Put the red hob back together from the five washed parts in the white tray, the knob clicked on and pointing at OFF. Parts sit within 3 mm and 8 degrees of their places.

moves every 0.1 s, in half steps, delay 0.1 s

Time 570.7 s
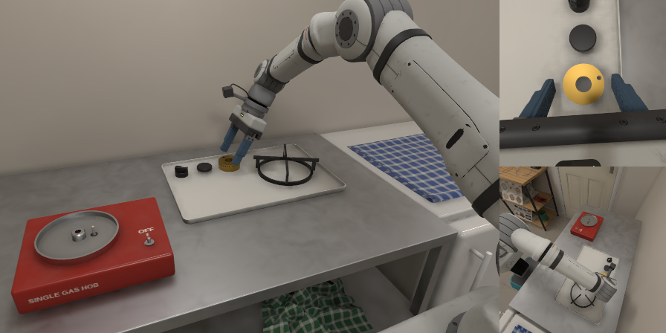C528 R488607465456588480458500591075e547517400

R497518499
R499510498
hold
hold
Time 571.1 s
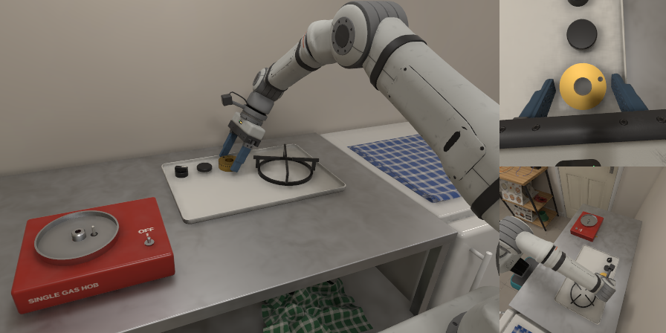C528 R487613465456587480458500591075e546520401

R501498502500502500460
R500498500500502500460
R502498499500500500460
R502500499500500500460
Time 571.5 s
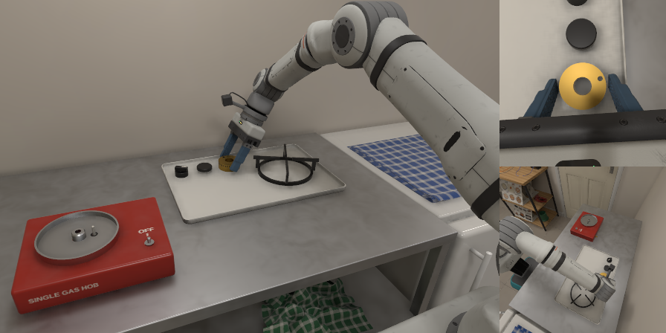C528 R487613465456587480459500591063e546520401

R500500500500500500490
R500500500500500500490
R500500500500500500490
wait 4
R498484496
R493468492500504500500
